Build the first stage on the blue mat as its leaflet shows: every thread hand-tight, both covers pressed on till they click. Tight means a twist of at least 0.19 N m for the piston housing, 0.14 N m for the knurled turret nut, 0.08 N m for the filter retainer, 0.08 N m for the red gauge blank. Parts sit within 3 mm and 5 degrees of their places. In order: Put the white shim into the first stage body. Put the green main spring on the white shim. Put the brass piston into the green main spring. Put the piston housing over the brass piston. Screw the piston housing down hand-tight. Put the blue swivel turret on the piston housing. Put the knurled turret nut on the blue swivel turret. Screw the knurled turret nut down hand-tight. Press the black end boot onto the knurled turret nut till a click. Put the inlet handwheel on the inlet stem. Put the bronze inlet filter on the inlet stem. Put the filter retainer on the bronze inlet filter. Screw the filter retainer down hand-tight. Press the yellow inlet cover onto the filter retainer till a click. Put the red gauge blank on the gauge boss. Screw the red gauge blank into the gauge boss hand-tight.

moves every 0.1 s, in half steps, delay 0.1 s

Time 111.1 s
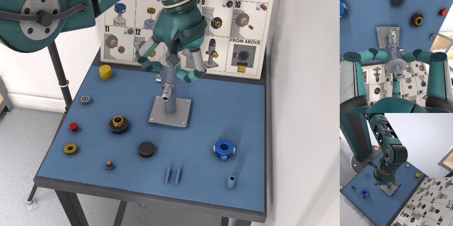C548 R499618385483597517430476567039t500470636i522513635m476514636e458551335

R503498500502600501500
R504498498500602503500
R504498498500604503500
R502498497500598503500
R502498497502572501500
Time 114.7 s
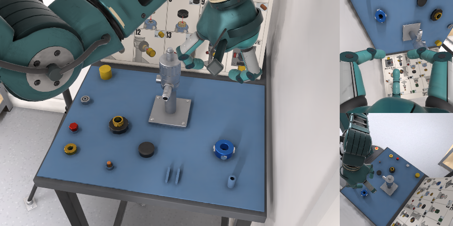C548 R523603366496596527424479561054t500465641i530518640m469518641e462560319

R518550458481440485500
R517572465477442487500
R516590477475450490500
R513600490476464491500
R508592499483476492500
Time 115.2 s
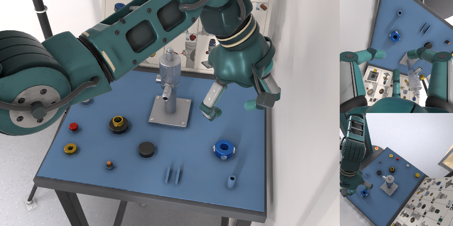C548 R527618357497600508402495520054t500465641i530518640m469518641e460564315

R503568502491488495500
R500544503497496498500
R500526503
R500514500
hold
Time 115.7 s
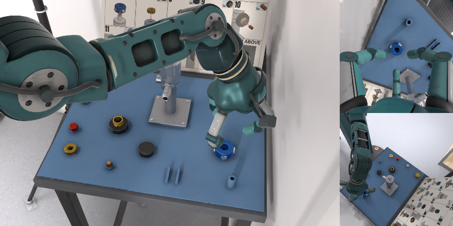C548 R529635357499600499400499509054t500465641i530518640m469518641e462561318

hold
hold
R500504500
R500516500e500518500
R500530500e498536499
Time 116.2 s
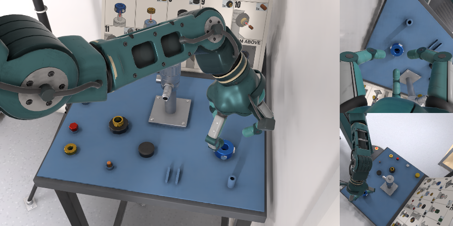C548 R529637357500600499400500509054t500465641i530518640m469518641e462562318

R498540499e498546499
R502538501e500540500
R500526500e500528500
hold
hold
